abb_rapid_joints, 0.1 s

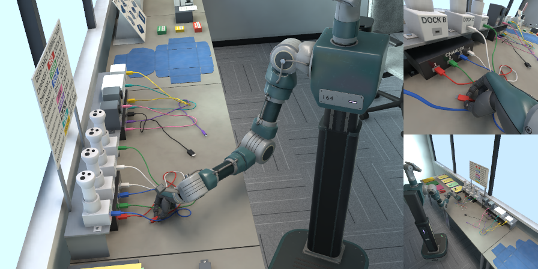R joints 10 11 17 85 -36 -91 118, 449 -480 14, 33 -28 -90, -65 -76 0, 1, tips 16 35 124, 19 58 125, 6 44 67, -10 41 58, -21 40 53. Torso joints 734. Base. Camera 1439 216 1168, -73 -38 -57, -43 90 -5
MoveAbsJ [10.4,11.0,17.0,84.8,-36.0,-90.9,118.0], vmax, fine, tool0;
g_MoveTo 1.0;
Set_thumb [15.7,35.0,124.0];
Set_index [18.9,58.1,125.5];
Set_middle [6.4,44.0,66.8];
Set_ring [-9.6,40.7,58.4];
Set_little [-21.1,39.7,53.1];
Set_torso [733.7];
Set_base [0.0,0.0,0.0];

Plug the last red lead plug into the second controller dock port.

MoveAbsJ [10.5,11.0,17.0,85.0,-36.1,-91.4,117.8], vmax, fine, tool0;
g_MoveTo 0.0;
Set_thumb [17.5,53.6,117.4];
Set_index [19.6,39.5,117.6];
Set_middle [6.4,44.0,64.6];
Set_ring [-9.7,41.1,57.9];
Set_little [-21.1,40.6,51.7];
